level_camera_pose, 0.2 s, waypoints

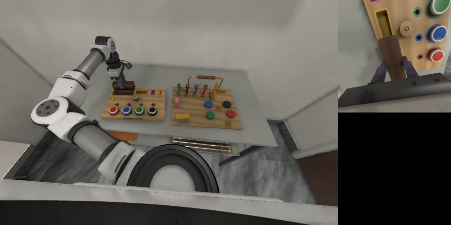R -283 473 533, 0 100 -1, -1 -1 -100, 43. Base. Head 4 56. Camera 596, 0 83 56, 100 0 0
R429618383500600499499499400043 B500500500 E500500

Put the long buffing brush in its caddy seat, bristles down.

R422624385500600500499500400038
